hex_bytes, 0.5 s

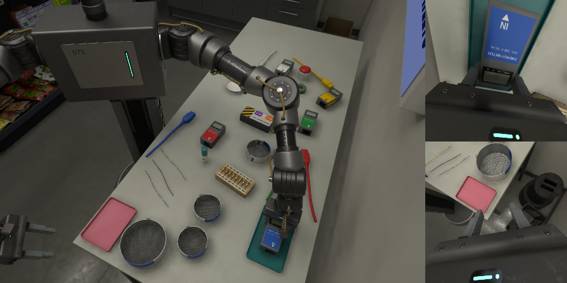R -456 765 256, 57 81 16, 28 -1 -96, 58. L 220 911 369, 0 100 0, -91 0 42, 60. Base. Camera 944, 0 78 63, 100 0 0

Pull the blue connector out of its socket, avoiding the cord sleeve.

8008008008008008007937FF8078687FA7F48013D5800800800
